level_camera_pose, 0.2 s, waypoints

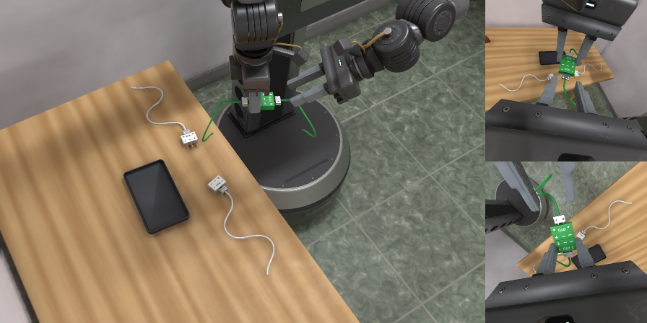R 49 859 705, 4 100 0, 9 0 -100, 35. L 133 845 713, -83 55 -8, -9 0 100, 34. Camera 1928, 3 84 54, 100 -3 0
R512715426504600500509500400035 L533711428417555492491500600034

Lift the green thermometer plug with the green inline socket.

R513715427505600500509500400025 L533712428417555492491500600034
